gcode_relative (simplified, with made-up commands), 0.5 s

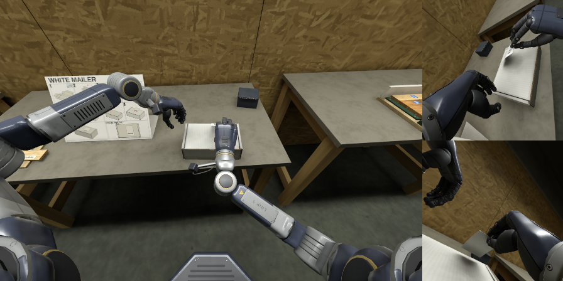R 572 -36 167, 92 -4 -39, 39 -2 92, 0, tips 15 40 124, 21 50 125, 3 51 125, -12 49 120, -28 49 110. L 588 140 166, 4 -3 -100, -69 72 -5, 28, tips 15 -25 125, 21 -68 126, 4 -68 125, -13 -68 122, -28 -70 109. Base. Head 0 48. Camera 112 1 590, 67 0 -74, 0 -100 0

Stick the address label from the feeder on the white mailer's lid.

T1 G91 G1 X-8.9 Y15.4 Z-48.5 A0.0 B6.8 C1.6 S0.0
T2 G91 G1 X25.1 Y-40.0 Z-9.3 A5.4 B7.5 C-17.6 S23.7
T2 M100 (thumb) -0.4 -2.4 -0.1
T2 M100 (index) 0.0 1.1 -0.1
